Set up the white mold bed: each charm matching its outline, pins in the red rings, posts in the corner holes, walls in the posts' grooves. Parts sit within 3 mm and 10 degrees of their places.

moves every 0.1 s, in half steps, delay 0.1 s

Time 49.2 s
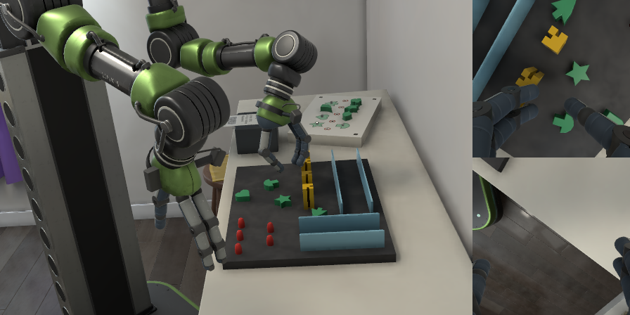C526 R470624439500600500563500422126t500425646i512574647m488574647e421537480 L515643535514598489410508458026t500522646i512479647m488479647e455589599

L482558467
L491540490502492504500
hold
hold
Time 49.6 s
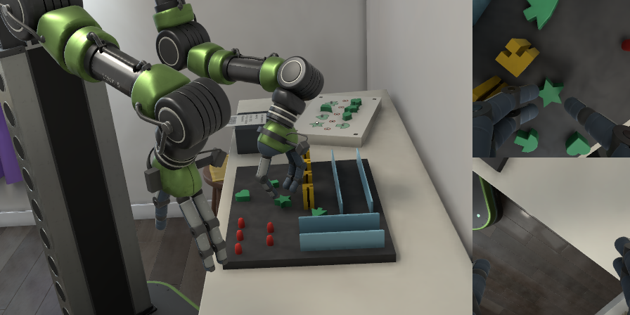C526 R470624439500600500563500422126t500425646i512574647m488574647e421537480 L510653525500600500417500444026t500522646i512479647m488479647e460588593

hold
hold
hold
L500500500500498500500
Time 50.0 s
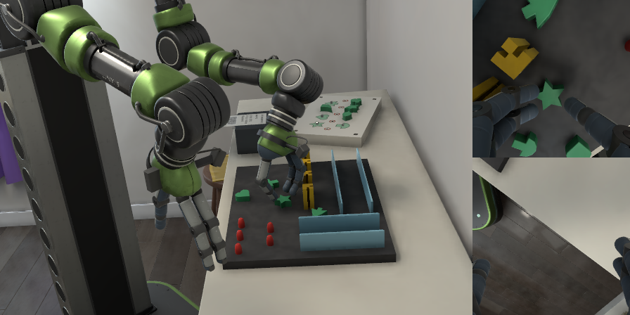C526 R470624439500600500563500422126t500425646i512574647m488574647e421537480 L510654525501600500418500443026t500522646i512479647m488479647e460588593

L500502502
L500516502
L500528502t500496500i500505500m500505500
L500526500t500495500m500506500
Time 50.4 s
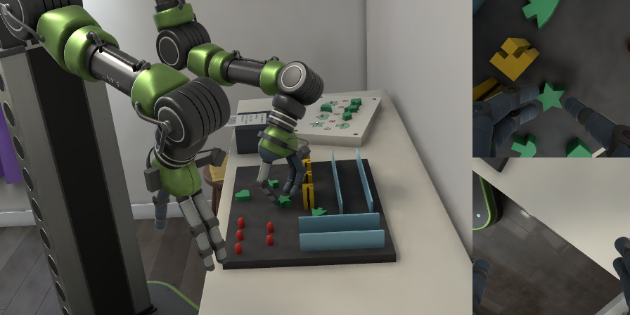C526 R470624439500600500563500422126t500425646i512574647m488574647e421537480 L510656525500600500418500443026t500522646i512479647m488479647e461588593

L498516500t500495500i500505500m500506500
L498506500500500500500t500495500i500506500m500506500
Lt500499500i500501500m500502500
Lt500492497i500506498m500507497
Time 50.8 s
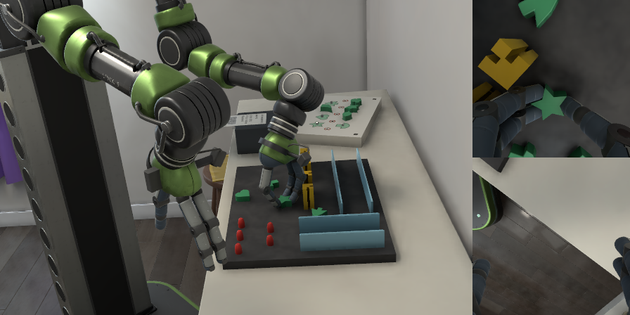C526 R470624439500600500563500422126t500425646i512574647m488574647e421537480 L511659525500600500418500443016t500518646i512484647m488485648e461587592

Lt500484493i500511495m500513494
Lt500479489i500516493m500517492
hold
Lt500480491m500517493
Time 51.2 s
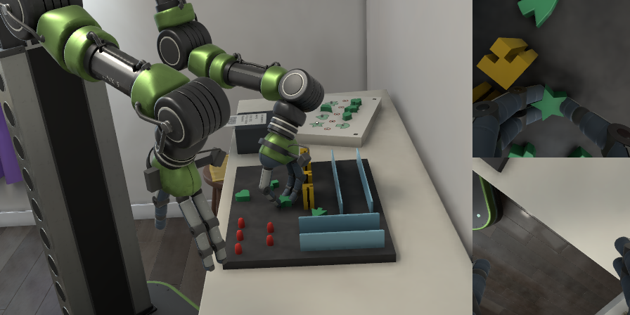C526 R470624439500600500563500422126t500425646i512574647m488574647e421537480 L510659525500600500418500443012t500515644i512486646m488486647e461587592

Lt500481492
hold
hold
L498478502
